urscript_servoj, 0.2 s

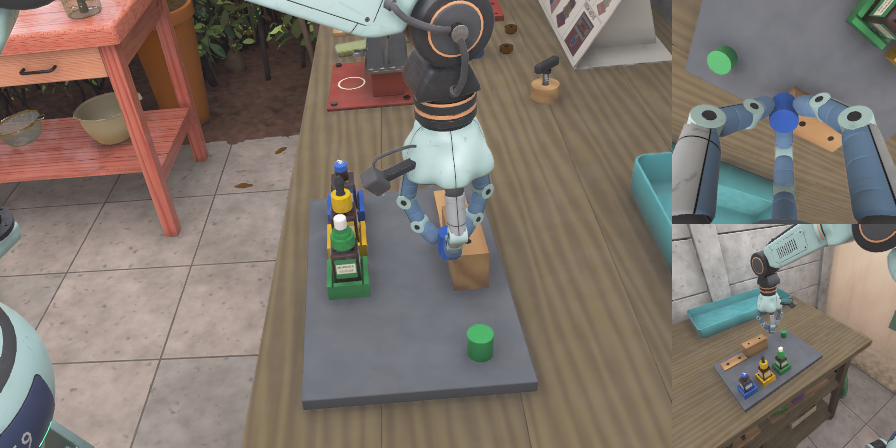R joints -25 35 75 -5 61 -82, 521 252 943, 1 0 -100, -33 94 0, 20, tips 0 -18 146, 16 9 146, -16 9 147. Torso joints 238. Camera 624 -333 1423, -30 74 -60, 95 28 -12
servoj([-0.4449, 0.6131, 1.3051, -0.0804, 1.0697, -1.4322])
rq_move(219)
set_thumb([0.000, -0.018, 0.146])
set_index([0.016, 0.009, 0.146])
set_middle([-0.016, 0.009, 0.147])
set_torso([0.238])

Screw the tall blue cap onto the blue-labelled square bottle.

servoj([-0.4924, 0.5484, 1.2901, -0.0905, 1.1586, -1.7710])
rq_move(245)
set_thumb([0.000, -0.008, 0.142])
set_index([0.003, 0.002, 0.140])
set_middle([-0.002, 0.001, 0.139])
